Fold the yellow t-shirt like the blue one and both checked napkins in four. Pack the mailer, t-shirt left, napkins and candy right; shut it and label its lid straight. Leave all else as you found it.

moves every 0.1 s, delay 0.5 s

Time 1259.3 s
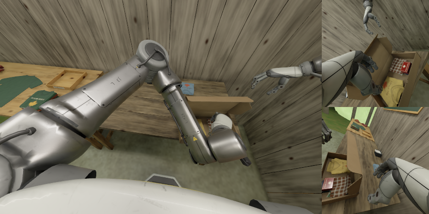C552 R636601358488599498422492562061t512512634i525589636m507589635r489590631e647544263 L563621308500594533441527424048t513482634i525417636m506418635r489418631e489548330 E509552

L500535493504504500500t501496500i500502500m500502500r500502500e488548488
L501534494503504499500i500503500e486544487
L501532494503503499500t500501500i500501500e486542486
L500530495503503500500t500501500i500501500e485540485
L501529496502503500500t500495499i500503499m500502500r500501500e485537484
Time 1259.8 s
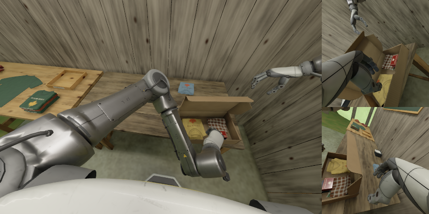C552 R636601358488599498422492562061t512512634i525589636m507589635r489590631e647544263 L562642302501591541432531433033t514475634i525425636m506426635r489425631e489572326 E509552

L502527497502503500500t500499500i500501500m500501500e487531484
L502525497503503500500r500502500e489527485
L502523498502503499500t500497500i500502500m500501500e490523486
L502520498502502499500t500500501i499500500e491520487
L500511499t500499500i500501500e495512491
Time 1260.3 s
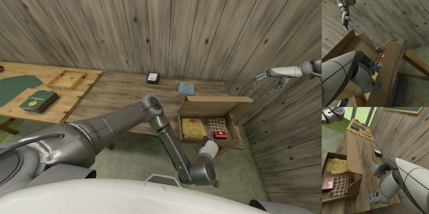C552 R636601358488599498422492562061t512512634i525589636m507589635r489590631e647544263 L563660300504588547428535440028t515473634i525428636m506428635r489427631e482596319 E509552

L499503499i500499500
hold
hold
L499499501
L499499503e496502500
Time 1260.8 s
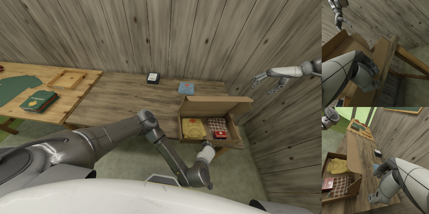C552 R636601358488599498422492562061t512512634i525589636m507589635r489590631e647544263 L565674299506586551425538445022t515469634i525431635m506429635r489429631e476611310 E509552

L499499505e494504499
L499499505e494504500
L499499505e495503500
L499499505e495502500
L499499505e496501500
L499500505e496501501
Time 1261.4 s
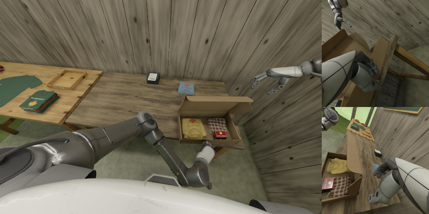C552 R636601358488599498422492562061t512512634i525589636m507589635r489590631e646544263 L565675300506586551425538445023t515469634i525430635m506430635r489429631e475612310 E509552

L499499505r499499500e496501501
L499499505e496501501
L499499505e496501501
L499499505e496501501
L499499505r500499501e497501500
